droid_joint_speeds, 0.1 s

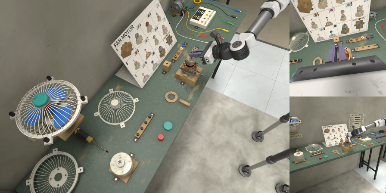R joints 47 103 -99 129 -145 74 98, 784 106 183, 84 0 -54, 0 -100 -1, 7. Torso joints 640. Base. Camera 595 762 913, 31 -39 -87, -84 -53 -6

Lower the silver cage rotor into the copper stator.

[-0.02, -0.04, -0.05, -0.01, -0.06, 0.00, 0.02, 1.00, 0.000, 0.000, 0.000, 0.00]
